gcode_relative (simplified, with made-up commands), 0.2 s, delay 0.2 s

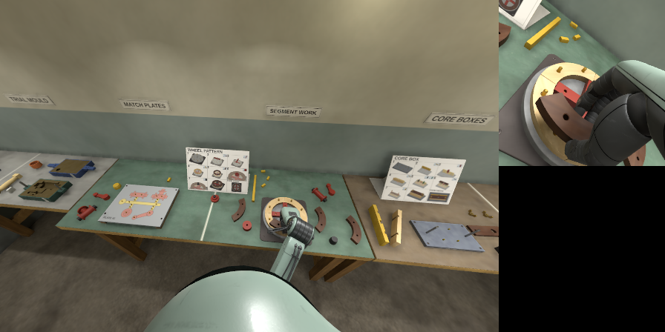R 449 -234 115, 0 0 -100, 96 -28 1, 31, tips 19 30 148, 30 80 150, 8 81 149, -14 52 67. Base. Head -9 45. Camera 111 -12 896, 70 -11 -71, -15 -99 0

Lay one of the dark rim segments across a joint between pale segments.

G91 G1 X-0.5 Y-0.1 Z-1.8 A0.0 B0.0 C0.0 S16.3
